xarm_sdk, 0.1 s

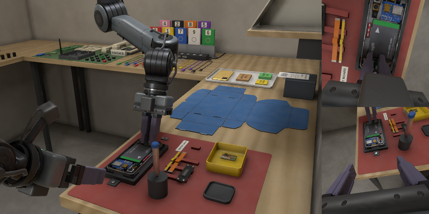R 272 -216 103, 0 82 -57, 100 0 -1, 90. L 277 54 38, 0 -34 -94, -100 -1 0, 14. Base. Camera 641 -583 426, -42 83 -37, 89 45 -2
right.set_servo_cartesian([271.9, -215.7, 102.8, -179.4, -54.9, 89.6])
right.set_gripper_position(811)
left.set_servo_cartesian([277.5, 53.5, 38.3, 180.0, -20.1, -89.6])
left.set_gripper_position(125)
base.move(0.0, 0.0, 0.0)

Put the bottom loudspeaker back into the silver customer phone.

right.set_servo_cartesian([271.9, -215.3, 102.7, -179.4, -55.0, 89.6])
left.set_servo_cartesian([278.1, 58.6, 50.3, 180.0, -20.1, -89.6])
left.set_gripper_position(234)
base.move(-0.1, 0.2, 0.0)
